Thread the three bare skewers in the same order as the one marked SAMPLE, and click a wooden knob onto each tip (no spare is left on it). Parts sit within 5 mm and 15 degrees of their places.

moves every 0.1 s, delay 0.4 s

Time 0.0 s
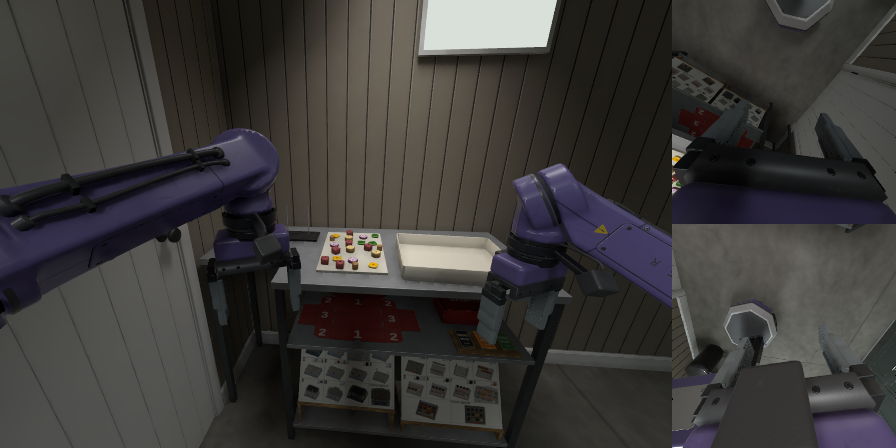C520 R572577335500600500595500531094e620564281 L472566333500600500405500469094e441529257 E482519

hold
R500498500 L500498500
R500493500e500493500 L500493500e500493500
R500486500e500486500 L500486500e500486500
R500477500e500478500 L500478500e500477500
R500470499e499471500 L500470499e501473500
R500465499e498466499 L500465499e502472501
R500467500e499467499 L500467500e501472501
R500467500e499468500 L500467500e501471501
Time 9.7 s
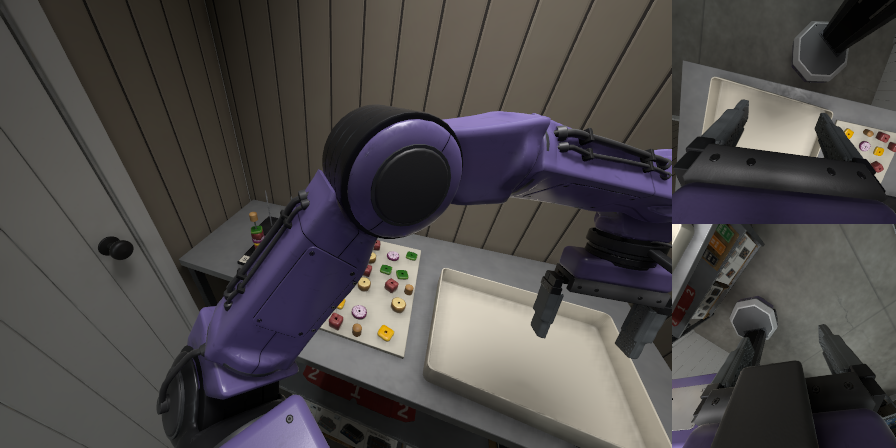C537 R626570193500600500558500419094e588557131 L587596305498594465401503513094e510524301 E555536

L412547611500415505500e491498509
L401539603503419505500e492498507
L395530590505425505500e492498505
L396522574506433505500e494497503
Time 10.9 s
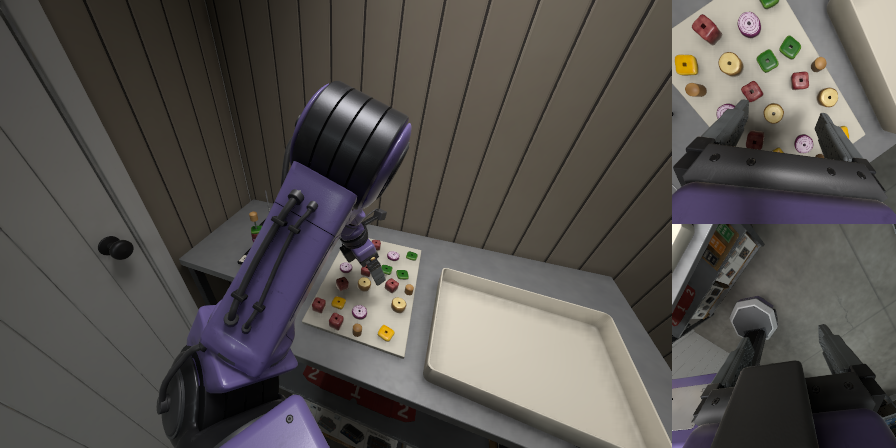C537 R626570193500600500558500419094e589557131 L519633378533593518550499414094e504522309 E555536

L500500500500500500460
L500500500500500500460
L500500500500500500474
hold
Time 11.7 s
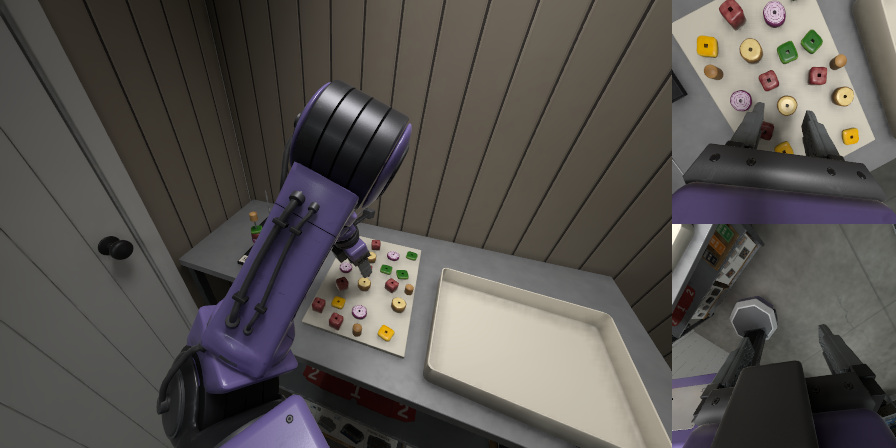C537 R626570193500600500558500419094e588557131 L518633378532593520553500415051e504522308 E555536

B504500503
B517500511
B533501522
B544501530
R507503507 L504504505 B543501531
B533501522
B516501513
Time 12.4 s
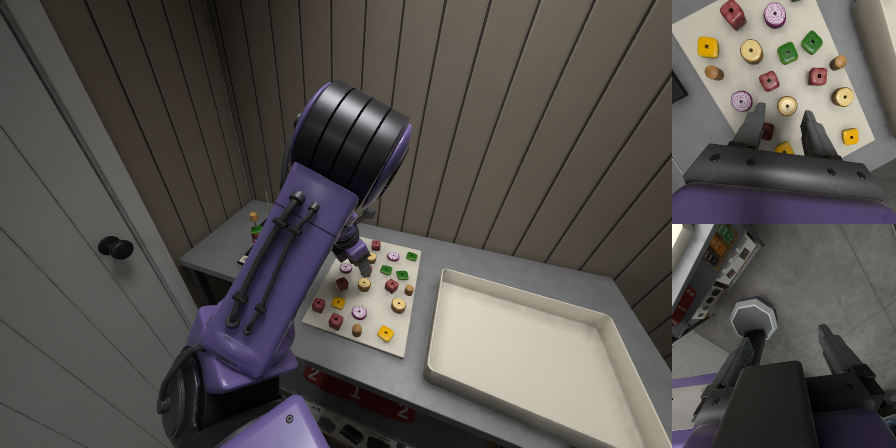C536 R626570194501600501558500419094e593558135 L519632379532592520552500415051e507522311 E555536

R492496493 L495495495
hold
hold
hold
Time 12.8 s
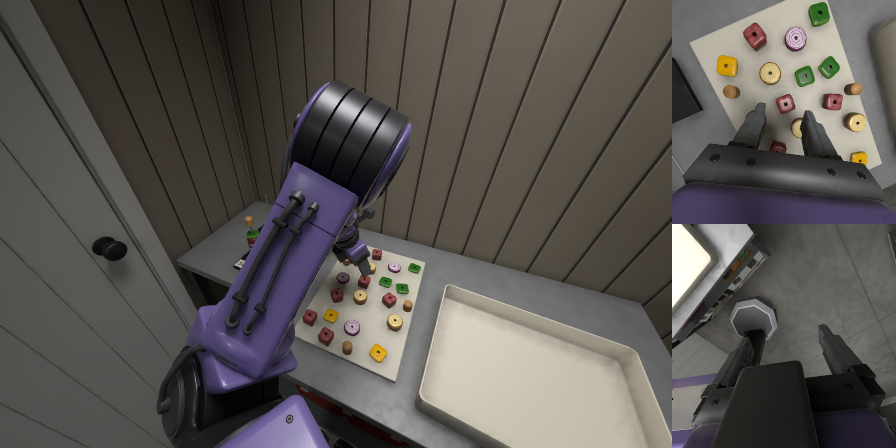C537 R625571193499600499558500419094e586557129 L517634378531593519553500415051e501522306 E555536

hold
L501502502
hold
R497499498
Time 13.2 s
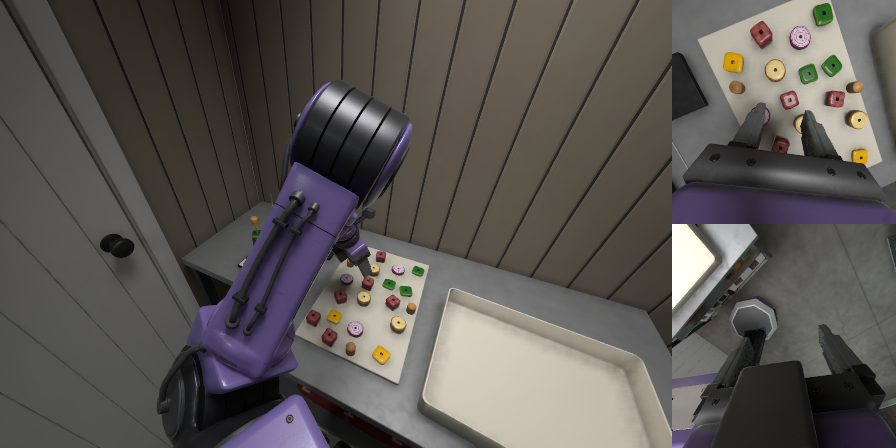C536 R626570193500600500558500419094e589557132 L519632379532593520553500415051e505522309 E555536

hold
hold
hold
hold
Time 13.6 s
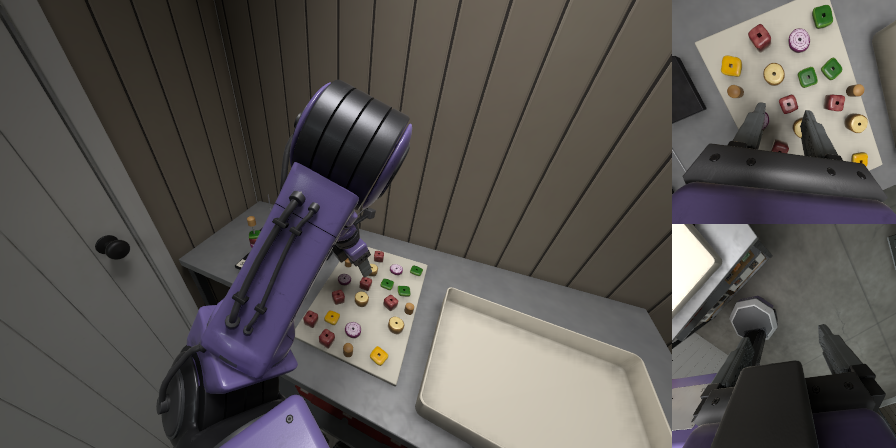C537 R626570193500600500558500419094e589557131 L518633378532593520553500415051e504522308 E555536

hold
L507504509500502500500 B500500500
L515510520500504500500
L526518534500507500500
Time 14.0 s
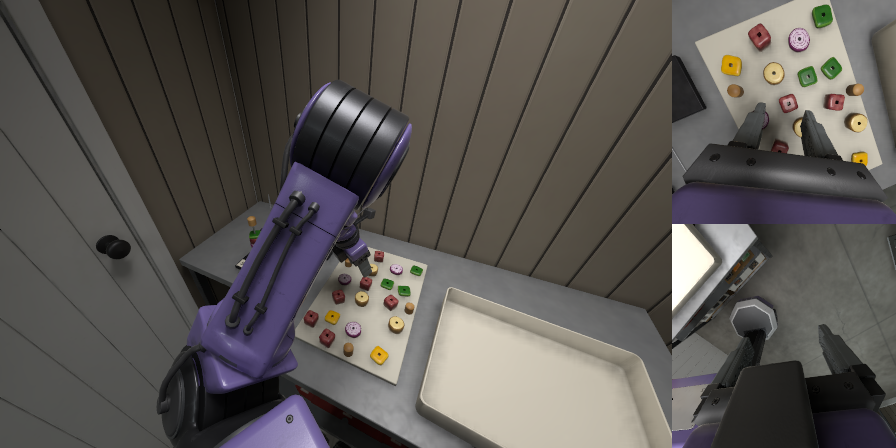C537 R626570193500600500558500419094e588557131 L518633378532593520553500415051e504522308 E555536

L532523542500508500500
L528525538500507500500
L520524527e510527526
L511517514
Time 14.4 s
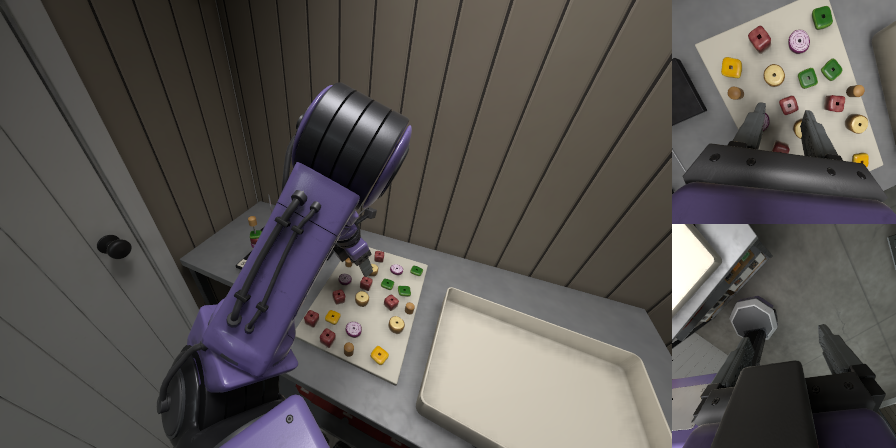C537 R626570193500600500558500419094e588557131 L521635383532593518550500413051e505525313 E555536

hold
L502504502
hold
hold
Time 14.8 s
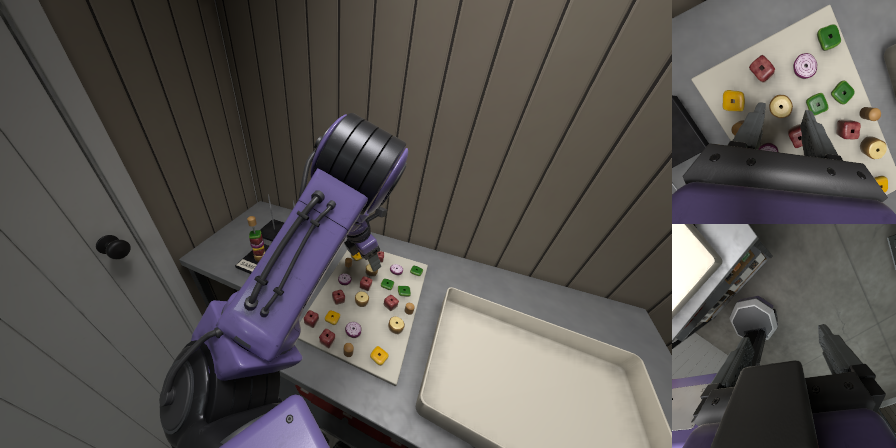C537 R626570193500600500558500419094e588557130 L528642392533593516544500410051e508534321 E555536

hold
L500506500
L500513499
L500519499
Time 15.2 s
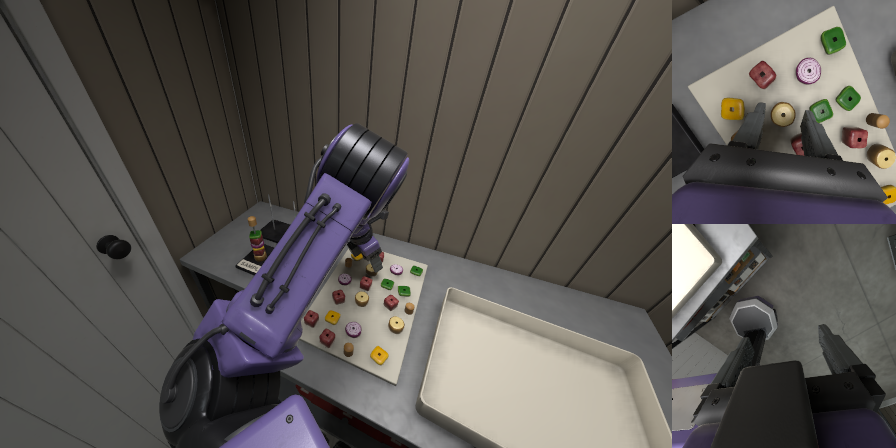C537 R626570193500600500558500419094e588557131 L529643393533593516544500410051e509535323 E555536

L500520500500500500497
L500517500
L500512500500500499497
hold
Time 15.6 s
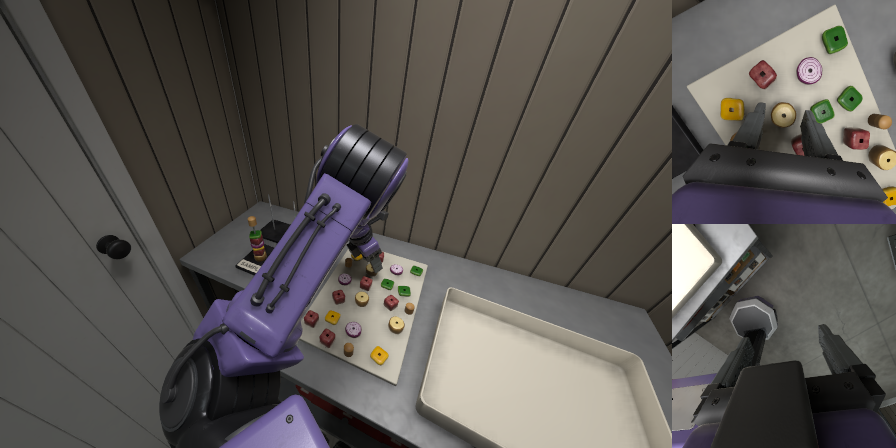C537 R626570193500600500558500419094e588557131 L529645393533593516544500410051e509536324 E555536

L500502500501500500497
hold
L500500500500500500497
hold
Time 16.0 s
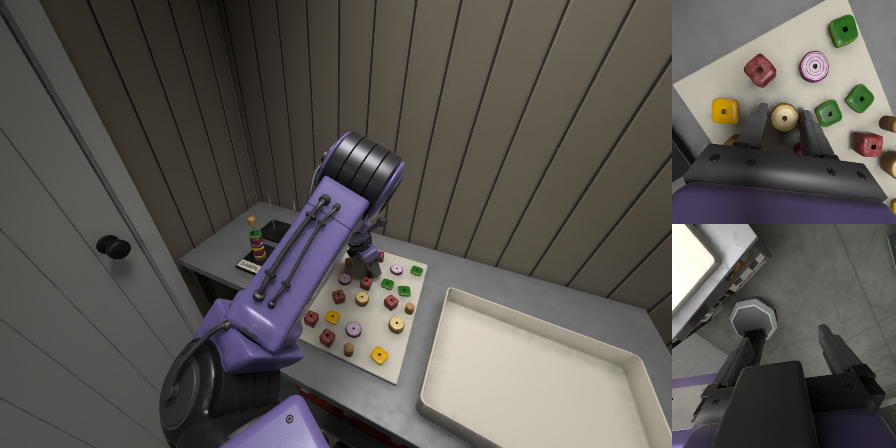C537 R626570193500600500558500419094e588557131 L529650393534593516544500410046e508538326 E555536

L500500500500500500497
hold
hold
hold
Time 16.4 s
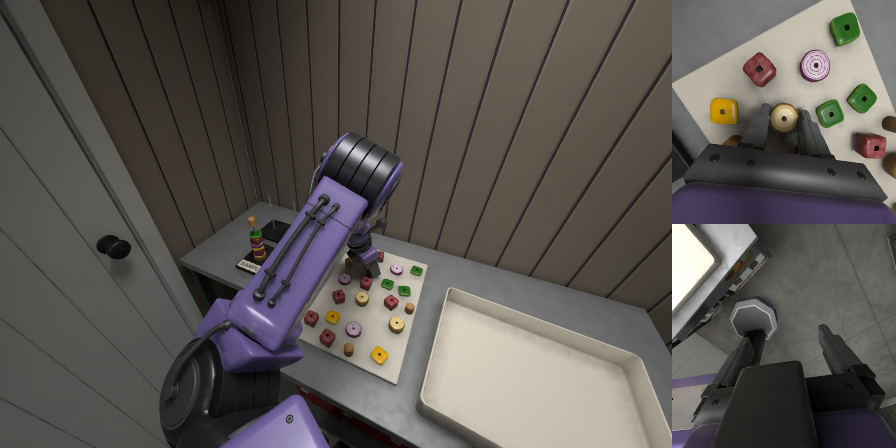C537 R626570193500600500558500419094e588557131 L529651393534593517544500410040e508538327 E555536

L500489500500500500497
L498475501e500489488
L491456505500501500500e496480482
L482441510e491476481
L469434518e482475487
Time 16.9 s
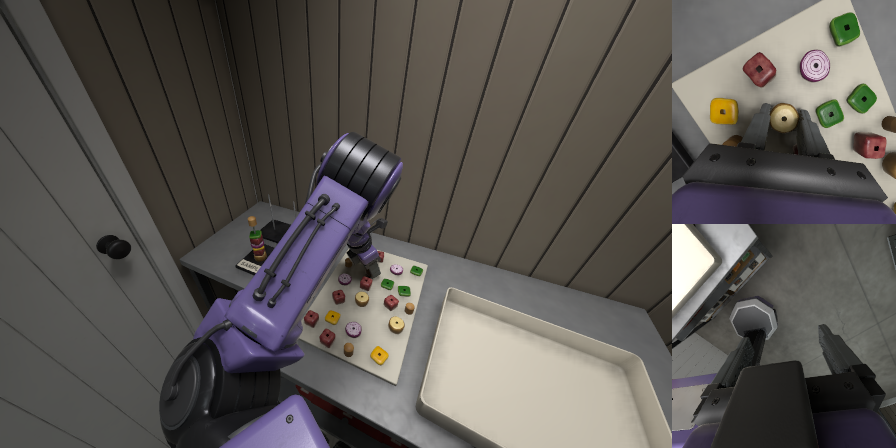C537 R626570193500600500558500419094e588557131 L529651393534593517544500410038e508538326 E555536

L457433526500502500500e476478494
L449436531
L444438534499503500500
L441442535
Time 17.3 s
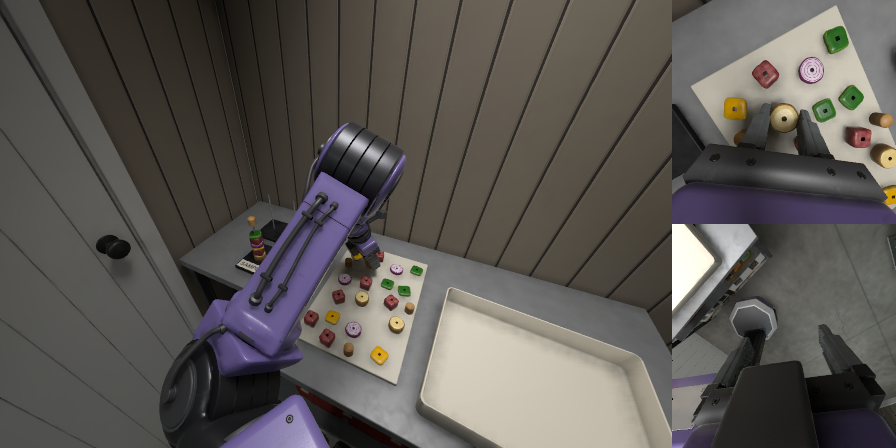C537 R626570193500600500558500419094e588557131 L526638395534593517544500410038e506531321 E555536

L438446537500502500500
L434456539500502500500e460503524
L433467540500502500500e460510529
L438482537500502500500
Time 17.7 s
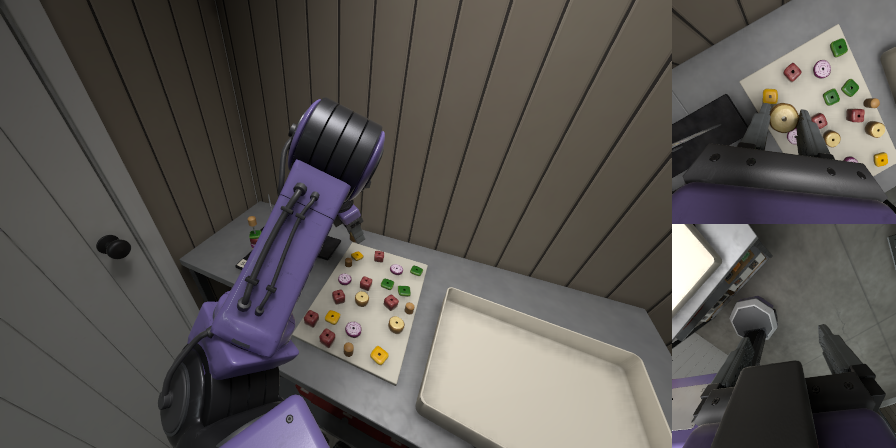C537 R626570193500600500558500419094e588557131 L510616405535593516541500409038e496526322 E555536

L448496531
L463508522
L477514514
L489513507
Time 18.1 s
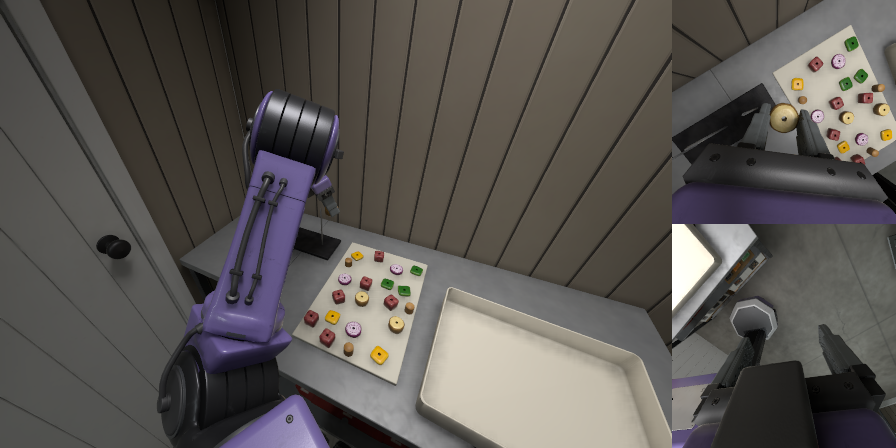C537 R626570193500600500558500419094e588557131 L492605415535593515540500408038e484528330 E555536

hold
hold
hold
hold
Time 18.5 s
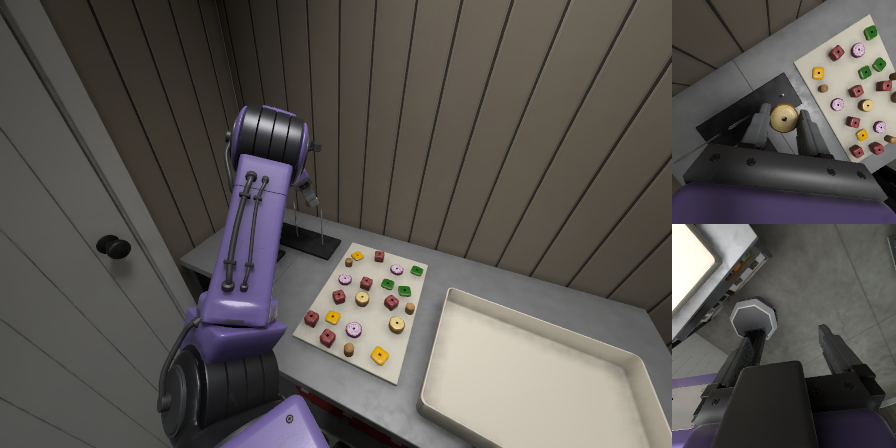C537 R626570193500600500558500419094e589557131 L481607422535593514539499408038e478533335 E555536

hold
hold
hold
hold
